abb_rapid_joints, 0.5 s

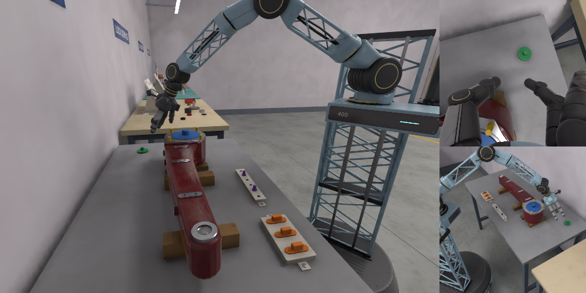R joints 44 55 -24 78 40 27 60, 543 -786 159, 23 -38 -90, -83 -55 2, 48, tips 0 -37 176, 30 121 160, 0 35 178, -30 123 159. Torso joints 572. Camera 1149 125 441, -72 -60 -34, -64 76 1
MoveAbsJ [44.2,55.3,-23.7,78.4,40.3,26.8,59.7], vmax, fine, tool0;
g_MoveTo 48.4;
Set_thumb [0.0,-37.0,175.7];
Set_index [30.3,121.4,160.0];
Set_middle [0.0,34.7,178.3];
Set_ring [-30.3,123.1,158.5];
Set_torso [571.6];

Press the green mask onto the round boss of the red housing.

MoveAbsJ [48.6,69.6,-25.5,59.0,41.3,29.3,65.5], vmax, fine, tool0;
g_MoveTo 49.2;
Set_thumb [0.0,-37.4,175.7];
Set_index [30.3,125.7,155.8];
Set_middle [0.0,35.1,178.4];
Set_ring [-30.3,125.1,157.2];
